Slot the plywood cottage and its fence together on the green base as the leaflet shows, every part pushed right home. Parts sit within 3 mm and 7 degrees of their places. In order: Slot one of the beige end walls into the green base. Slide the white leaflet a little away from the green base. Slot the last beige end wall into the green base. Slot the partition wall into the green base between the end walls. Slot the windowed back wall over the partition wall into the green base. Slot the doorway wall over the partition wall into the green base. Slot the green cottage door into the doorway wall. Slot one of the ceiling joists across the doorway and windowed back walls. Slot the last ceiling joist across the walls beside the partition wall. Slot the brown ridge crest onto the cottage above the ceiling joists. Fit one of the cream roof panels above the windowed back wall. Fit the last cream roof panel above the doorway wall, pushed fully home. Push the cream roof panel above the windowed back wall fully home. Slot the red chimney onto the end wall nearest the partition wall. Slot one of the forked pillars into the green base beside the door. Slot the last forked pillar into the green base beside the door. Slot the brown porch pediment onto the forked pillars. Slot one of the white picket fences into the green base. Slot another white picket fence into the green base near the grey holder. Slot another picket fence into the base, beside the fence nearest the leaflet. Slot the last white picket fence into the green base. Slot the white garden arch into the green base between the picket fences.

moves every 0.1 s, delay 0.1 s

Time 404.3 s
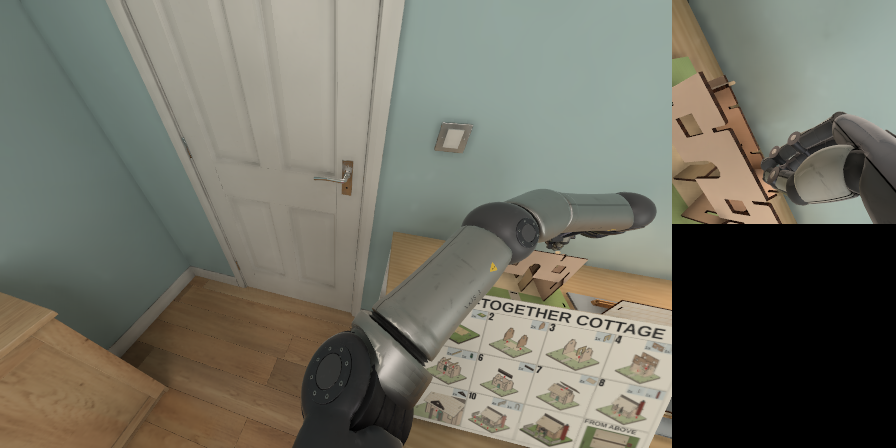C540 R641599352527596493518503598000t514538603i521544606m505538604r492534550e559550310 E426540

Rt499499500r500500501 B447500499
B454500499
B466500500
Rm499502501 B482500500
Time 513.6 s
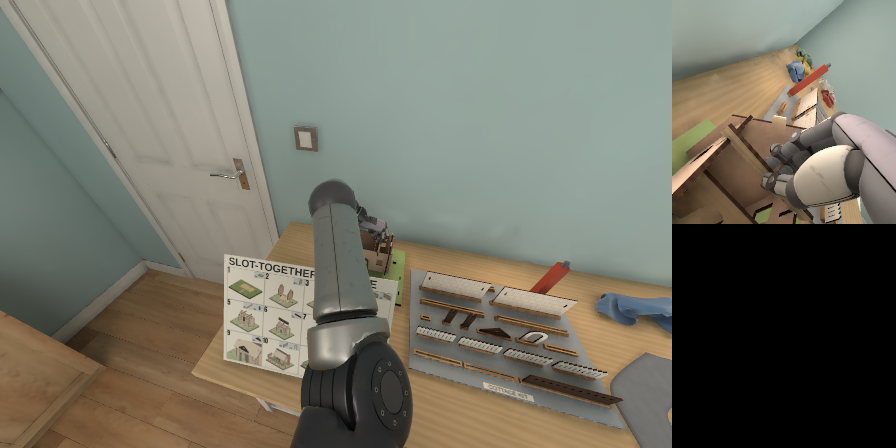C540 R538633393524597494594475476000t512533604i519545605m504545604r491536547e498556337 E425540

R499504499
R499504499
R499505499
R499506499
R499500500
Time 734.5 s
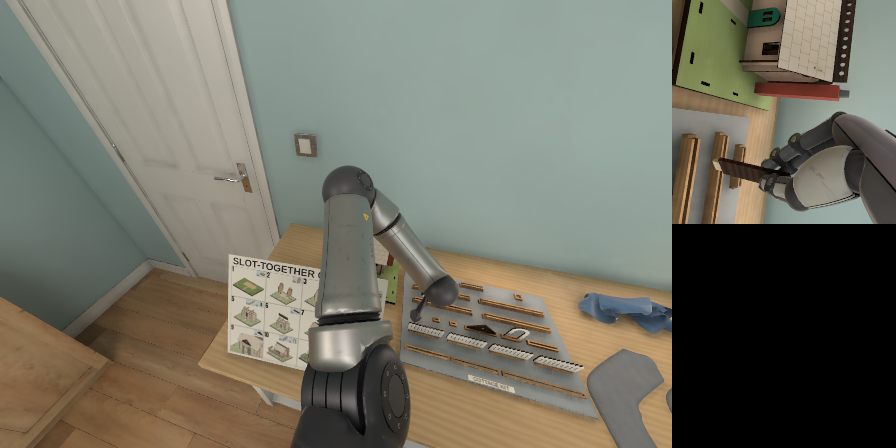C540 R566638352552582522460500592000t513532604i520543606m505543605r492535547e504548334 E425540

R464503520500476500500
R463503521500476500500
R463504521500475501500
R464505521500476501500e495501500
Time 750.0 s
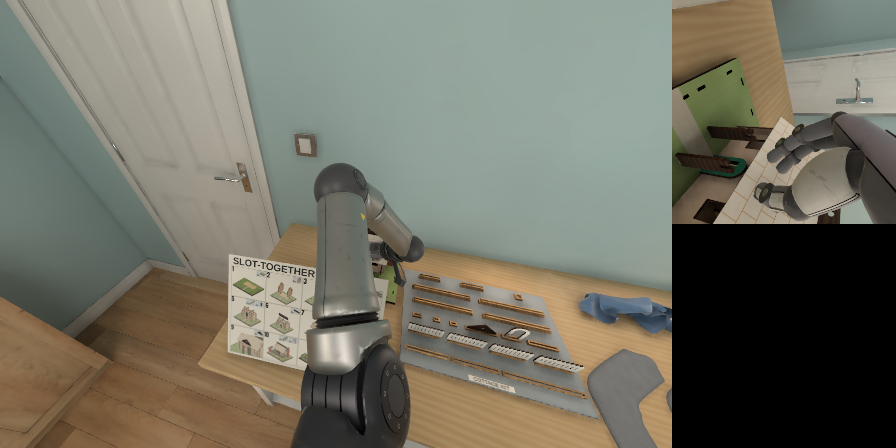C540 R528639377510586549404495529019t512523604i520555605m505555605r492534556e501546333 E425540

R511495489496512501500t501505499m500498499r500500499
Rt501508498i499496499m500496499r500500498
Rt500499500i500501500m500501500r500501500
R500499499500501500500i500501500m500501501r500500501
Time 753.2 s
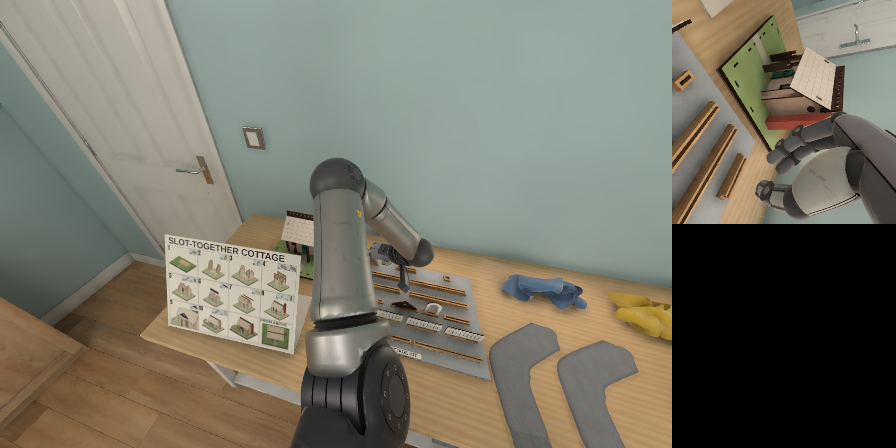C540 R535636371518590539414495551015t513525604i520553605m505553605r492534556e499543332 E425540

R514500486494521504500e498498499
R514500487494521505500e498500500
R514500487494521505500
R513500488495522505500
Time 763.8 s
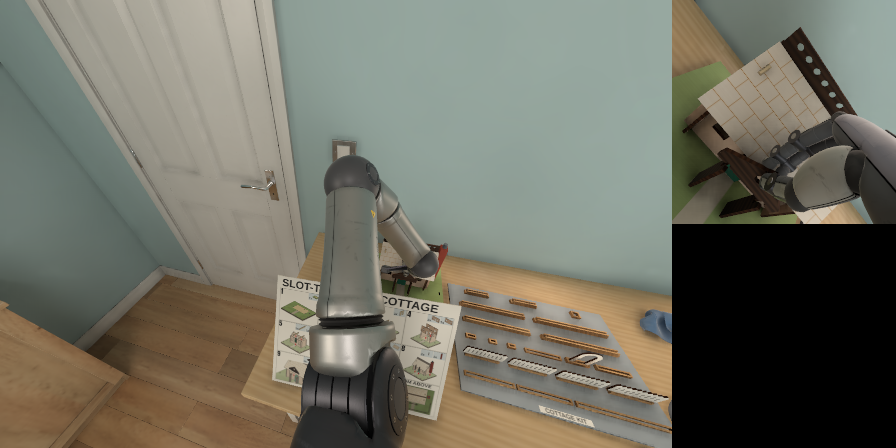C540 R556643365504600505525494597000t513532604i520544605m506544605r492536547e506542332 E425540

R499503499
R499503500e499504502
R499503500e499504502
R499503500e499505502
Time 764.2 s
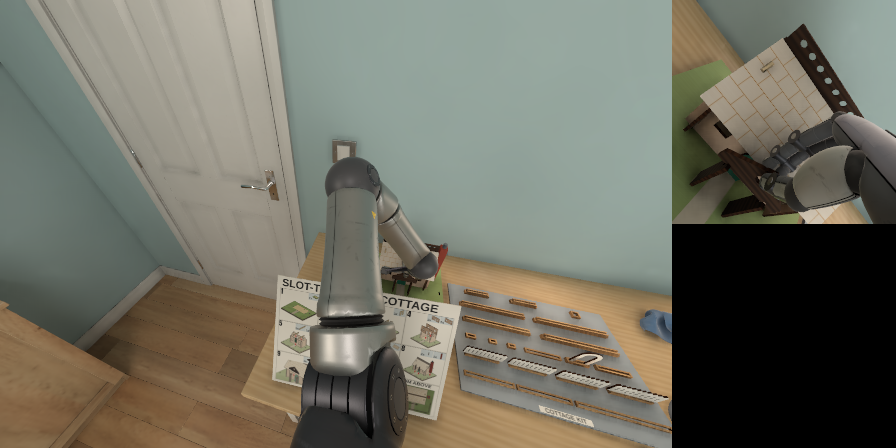C540 R556644365504600505525494597000t513532604i520544605m506544605r492536547e506543332 E425540

R499504499
R499499500
R499498499
hold
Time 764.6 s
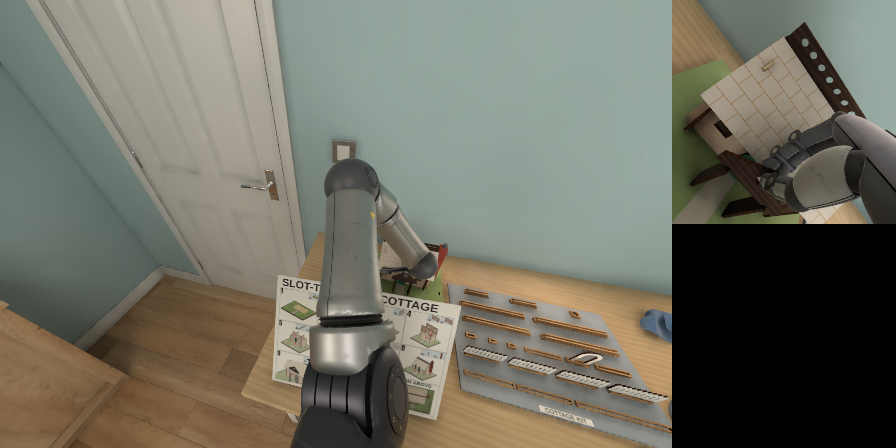C540 R556644365504600505525494597000t513532604i520544605m506544605r492536547e505544333 E425540

R499499499
hold
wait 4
R499500499502500500500t504518492i497491496m498490494
R499500498504500501500t504521490i497490495m498489493
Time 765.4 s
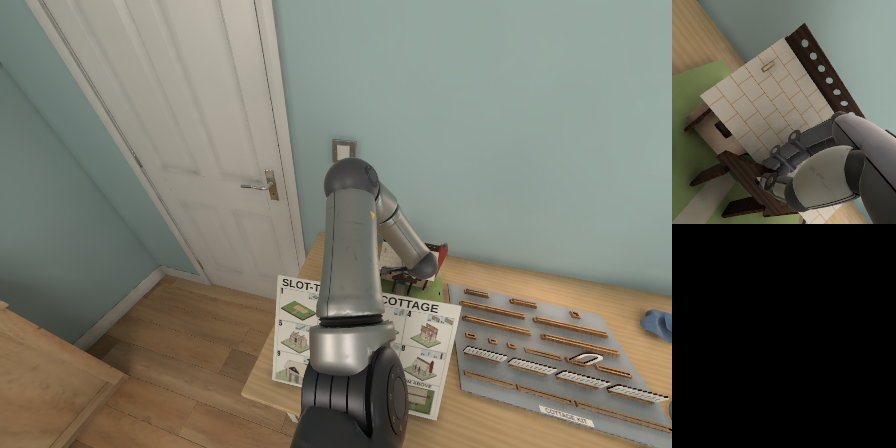C540 R556644365504600505525494597000t513532604i520544605m506544605r492536547e505544332 E425540

R499500497507501502500t504522490i497489495m499488494
R500500497508501503500
R500501497507500502500m500489495
Rm502490495
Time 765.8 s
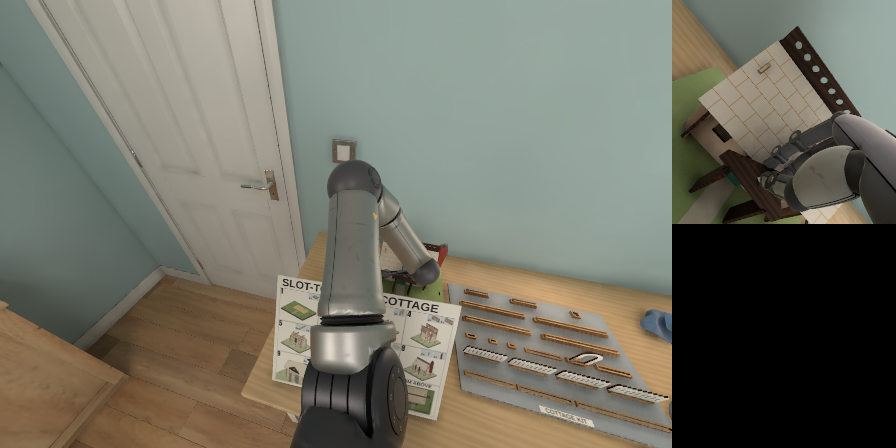C540 R556644365502599512525488596000t514533604i519545605m502543605r492536547e507545333 E425540

R499502498t502521490i498488494m502490494
R499503499
R499504499
R499504500
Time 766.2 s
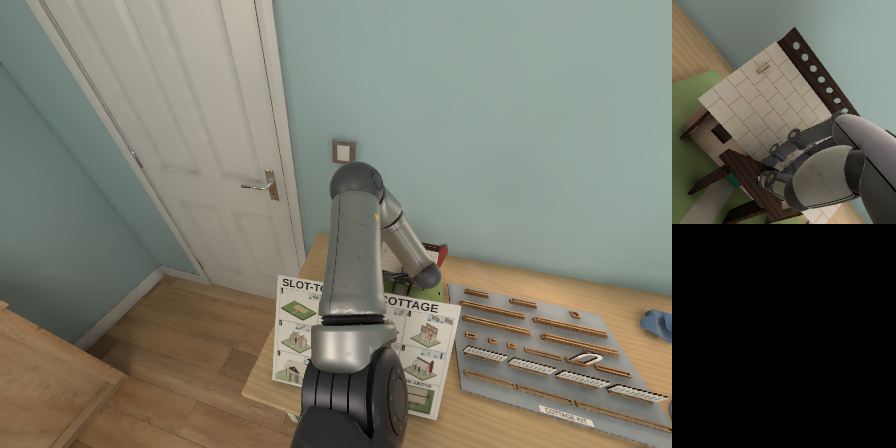C540 R556644365502599515525485596000t515533604i522545605m502542605r492536547e508546334 E425540

R499505500
R498506500
R499500500t500521490i495488495
R499499500
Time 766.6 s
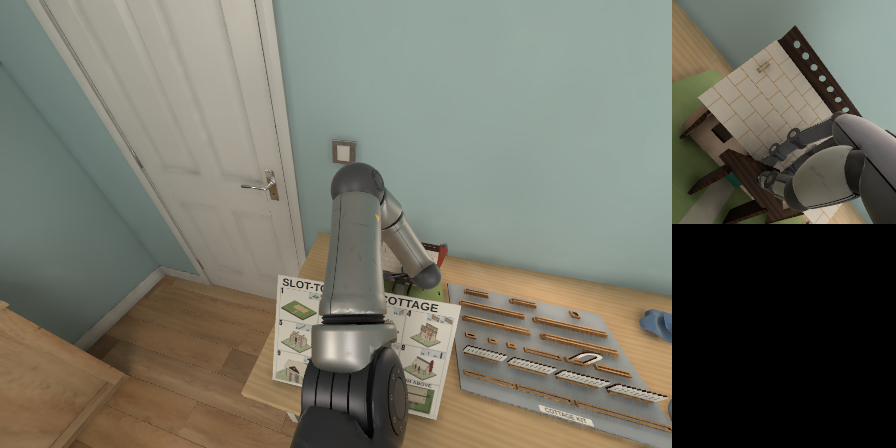C540 R557645365502599515525485596000t515533604i522544605m501542604r492536547e508546334 E425540

hold
hold
Rt500521490m503489494
hold
Rt499520491i497489495m503490494
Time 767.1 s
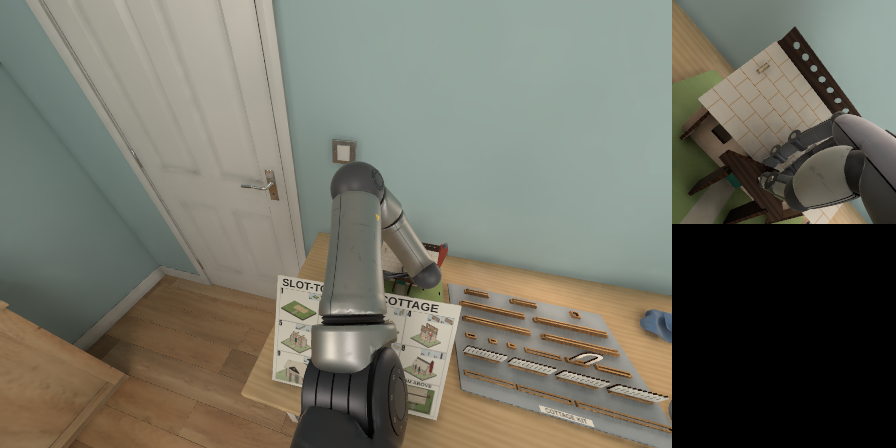C540 R556644365501599515525485596000t514533604i520545605m502542605r492536547e508546333 E425540

Rt498517493i497490496m502491495
R499500499500499500500t498515494i497491496m502492496
R499500499500498500500t498513495
Rt498512495i498492496m500496498
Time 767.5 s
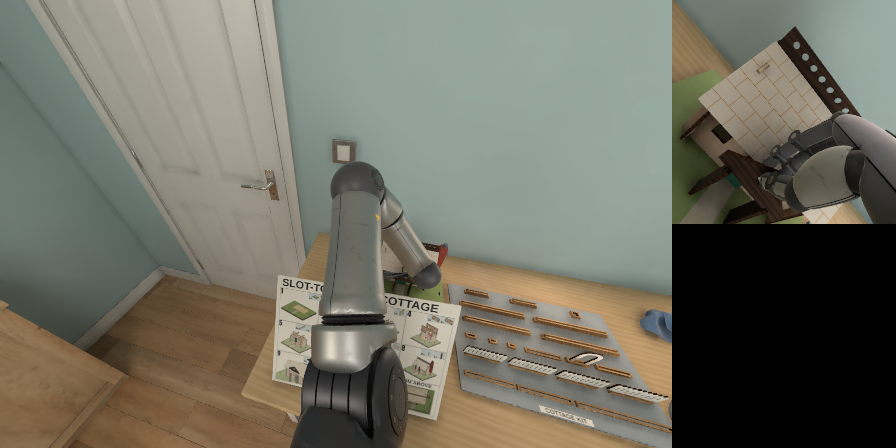C540 R556644365501599515525485596000t513532604i520545605m505543605r492536547e508546333 E425540

R499500500500498500500i498492497
R500500500500498500500t498512496i499493497
Rt498511496
Rm499496498
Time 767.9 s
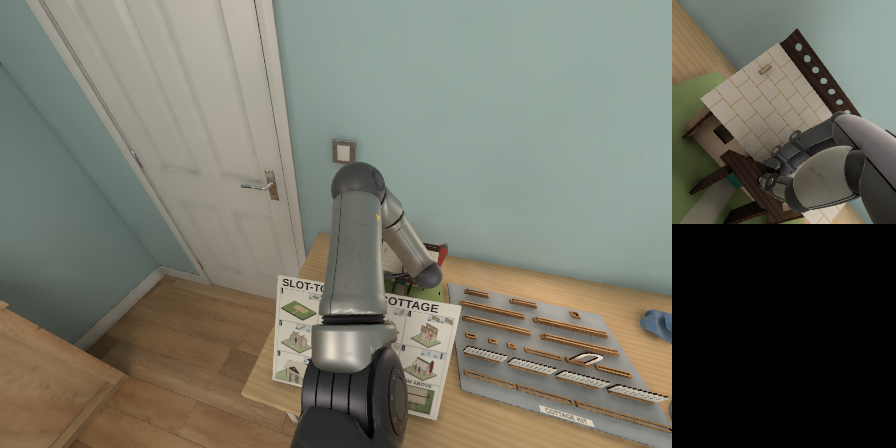C540 R556644365501599515523486596000t513532604i519545605m506543605r492536547e509546334 E425540

hold
hold
R499500499500499500500
R499500499500498500500
R499500500500497500500
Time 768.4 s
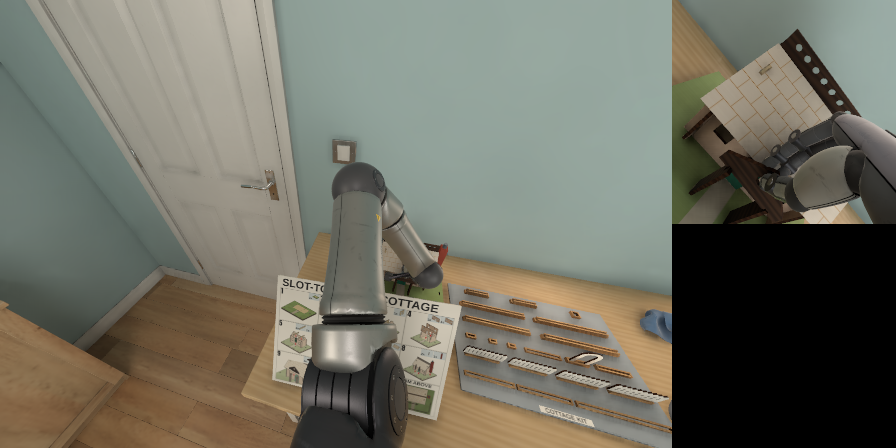C540 R556644365501599515522486597000t513532604i520545605m505543605r492536547e509546334 E425540

R500500500500496500500
R500500500500496500500
R499500500500496500500
R499500500500496500500t498510496
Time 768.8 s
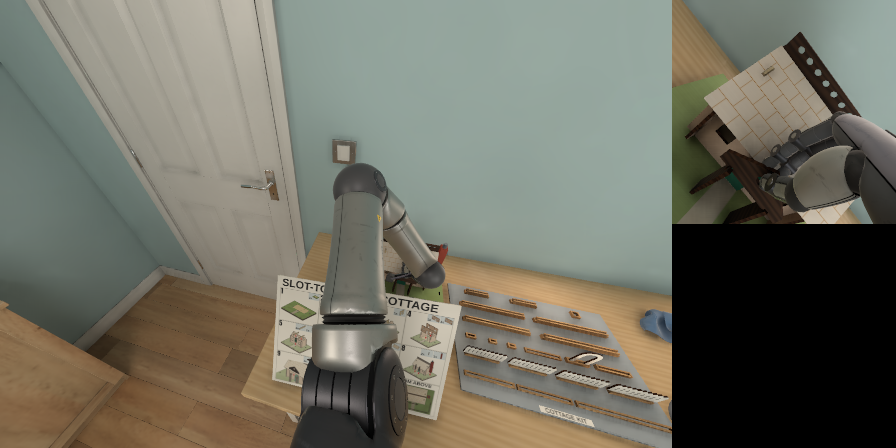C540 R556644365500599514518486597000t513532604i520545605m505543605r492536547e509547334 E425540

hold
R500500499500497500500
R499501499
hold
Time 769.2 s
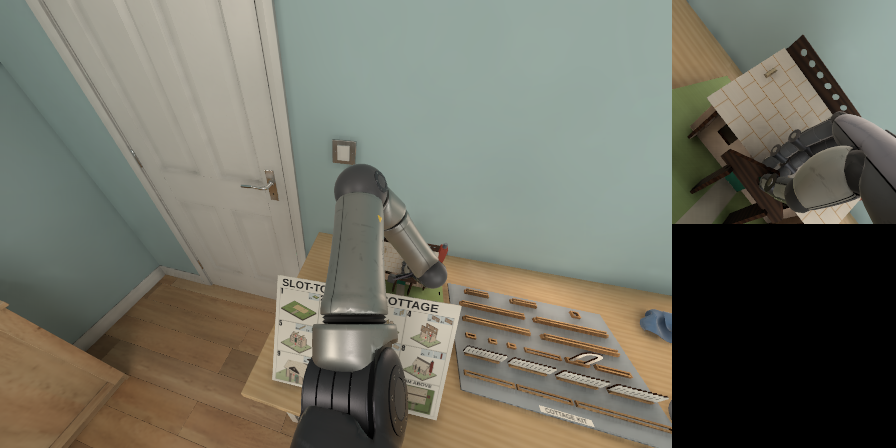C540 R556644365499599514514486598000t513532604i520545605m505543605r492536547e510547334 E425540

R499502500
hold
hold
R499502499
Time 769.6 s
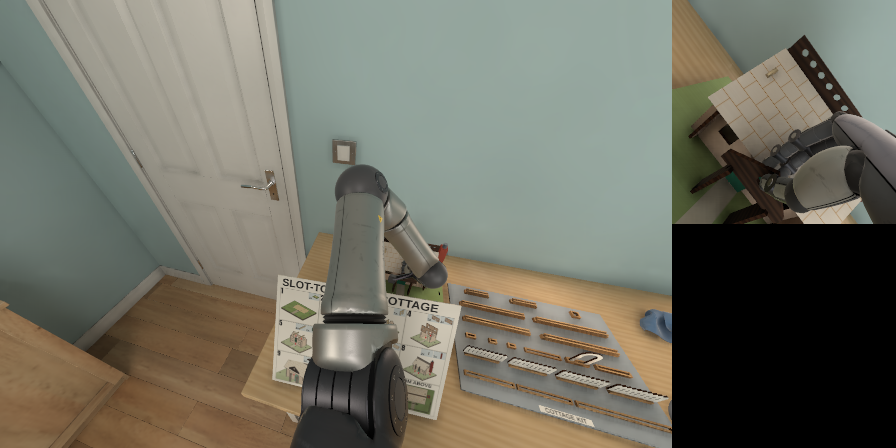C540 R556645365499599514513486598000t513532604i520545605m505543605r492536547e510547334 E425540

hold
R499499500
R499499500
hold
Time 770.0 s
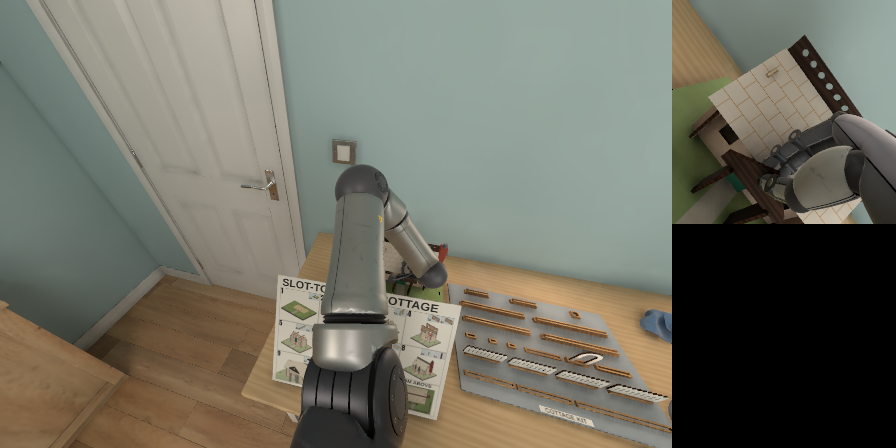C540 R556645365499599514513486598000t512532604i520545605m505543605r492536547e510547334 E425540

hold
hold
hold
R500500499
R499500498
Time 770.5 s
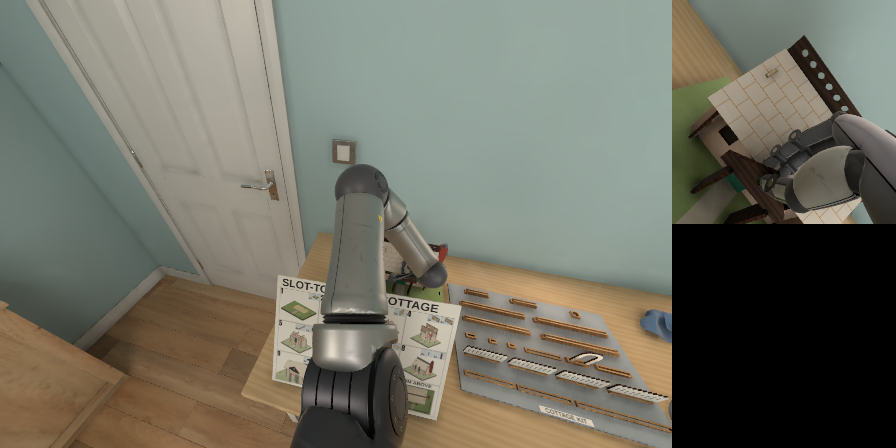C540 R556644365499599514513486598000t512532604i520545605m505543605r492536547e510547334 E425540

R499500498500501500500
hold
hold
R499500499
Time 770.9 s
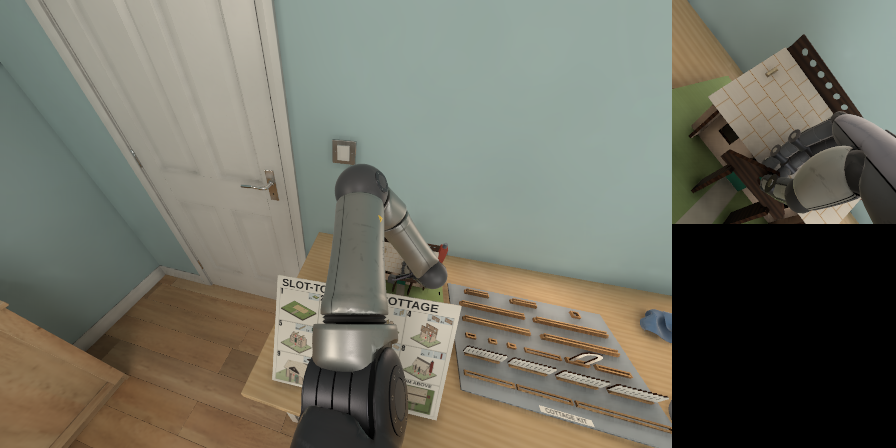C540 R556645365499599514514486598000t512532604i520544605m505543605r492536547e510547334 E425540

R499501499
R499502499
hold
R499503499t500511497
R499503499
R499504499
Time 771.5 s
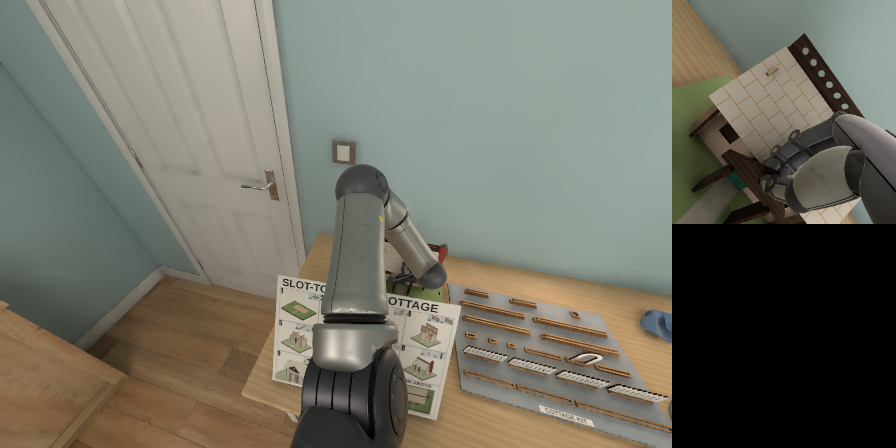C540 R556645365499599514514486598000t512532604i520544605m505543605r492536547e510547334 E425540

hold
hold
R498502499
hold
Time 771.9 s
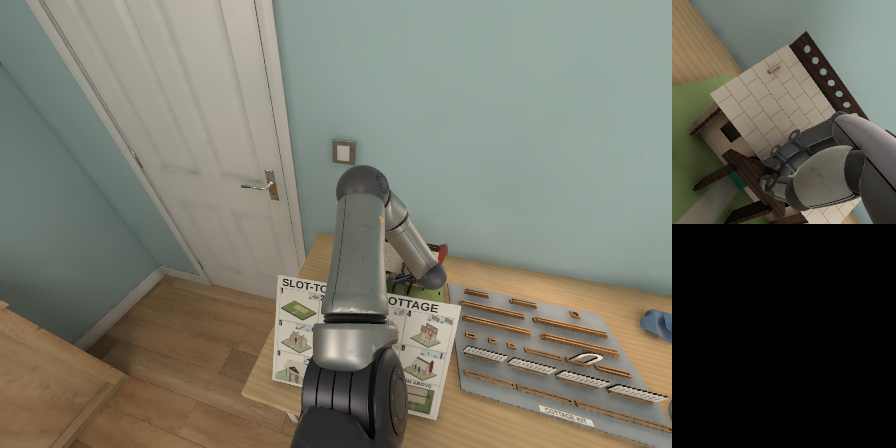C540 R556646365499599514514486598000t512532604i520544605m505543605r492536547e511548334 E425540

hold
R499502500t501516493i498492497m500494497
Rt502520491i497490496m500492496
Rt502521491
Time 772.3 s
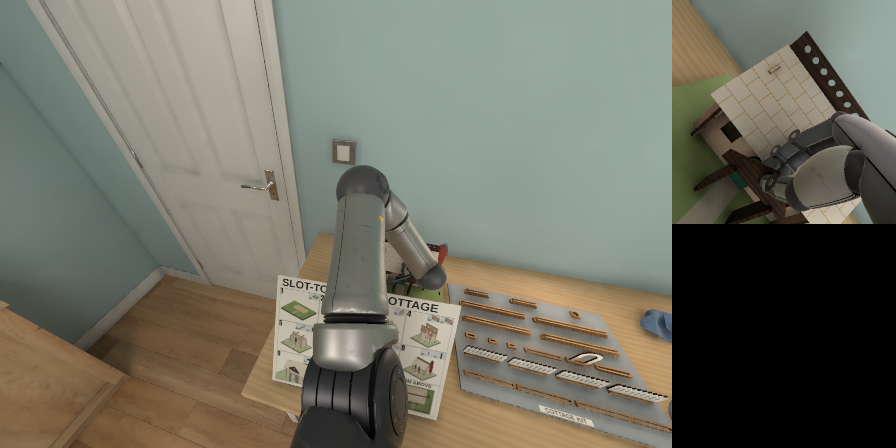C540 R556646365499599514514486598000t512532604i520544605m505543605r492536547e511548334 E425540

R499501501i497489495
Rm498492496
R499502501
hold
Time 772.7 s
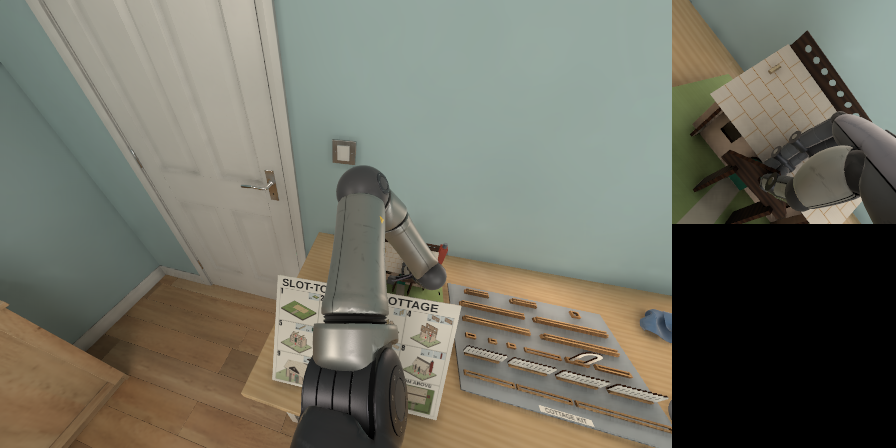C540 R556646365499599514514486598000t512532604i519544605m506543605r492536547e511548334 E425540

R499503500
R499504499
R499505499
hold
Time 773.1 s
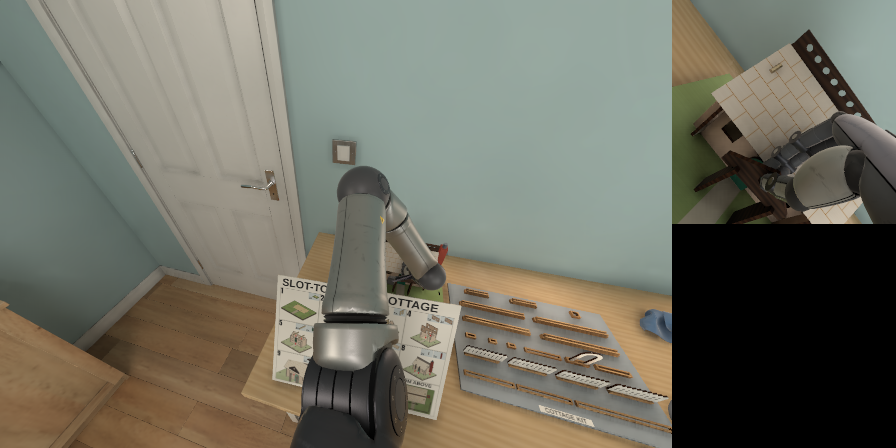C540 R556646365499599514514486598000t512532604i519544605m506543605r492536547e511548334 E425540

R499505500
R499500500
R499499500
hold
